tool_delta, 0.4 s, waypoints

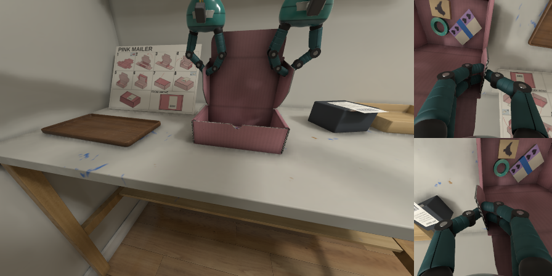R 198 13 383, 3 98 20, -97 -1 24, 0, tips 0 -8 139, 12 5 140, -12 11 142. L 0 14 429, 3 98 19, -98 0 18, 0, tips 0 8 140, 12 -5 141, -12 -9 142. Base. Head 12 28. Camera 987, 0 47 88, 100 0 0

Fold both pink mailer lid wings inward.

R508506500500492507500t500517492i500488495m500483494 L507493502502493493500t500480490i500514495m500517494 B500500500
